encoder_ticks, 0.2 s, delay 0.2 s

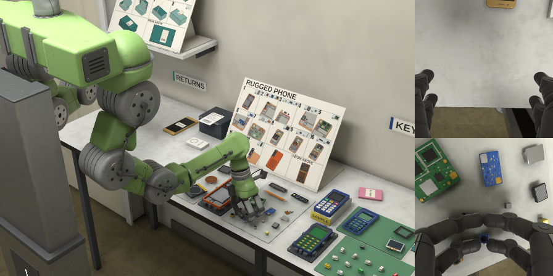R joints 6 -29 65 56 133 110 -115, 437 -282 9, 2 -20 -98, -28 -94 19, 0, tips 18 -7 130, 18 7 130, -18 11 131, -18 -12 132. L joints 19 0 78 27 131 132 -158, 532 357 164, 0 0 -100, 0 -100 0, 126, tips 18 74 147, 18 -74 147, -18 -74 147, -18 74 147. Torso joints 778. Base. Camera -617 -1088 1077, 63 59 -50, 66 -75 -3
2111,1718,2789,2686,3563,3295,741,0,18,-7,130,18,7,130,-18,11,131,-18,-12,132,2269,2051,2934,2351,3544,3553,251,126,18,74,147,18,-74,147,-18,-74,147,-18,74,147,778,0,0,2048

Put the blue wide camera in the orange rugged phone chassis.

2100,1718,2810,2690,3541,3335,760,0,18,-6,129,18,6,130,-18,6,129,-18,-6,129,2269,2051,2934,2351,3544,3553,251,126,18,74,147,18,-74,147,-18,-74,147,-18,74,147,778,0,0,2048
